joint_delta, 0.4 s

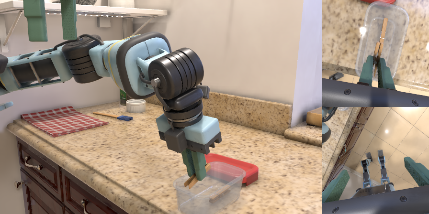R joints 161 24 -91 85 -50 109 -113, 425 -106 349, 0 0 -100, 0 -100 0, 110. L joints 131 -6 -105 48 -87 90 -80, 638 7 84, 21 22 -95, 74 -68 0, 11. Torso joints 398. Camera 591 -547 347, -4 97 -23, 100 4 0

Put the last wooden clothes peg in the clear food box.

L465509468531461460531489
